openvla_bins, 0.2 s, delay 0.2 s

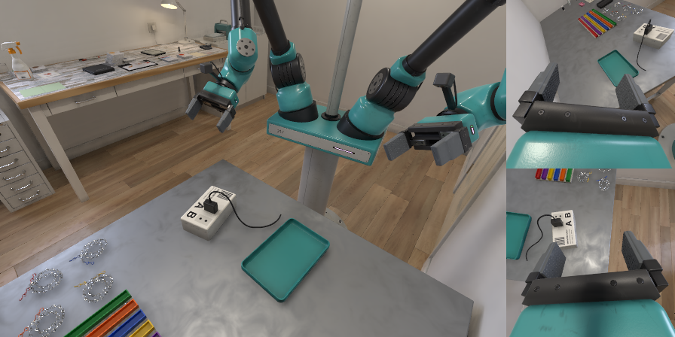R -132 -138 716, -47 85 -22, -87 -40 29, 94. L 306 -33 485, -85 49 -20, -29 -12 95, 94. Camera 547, 0 -80 -61

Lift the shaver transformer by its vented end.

139 164 129 137 137 117 255 128 128 128 128 128 128 255
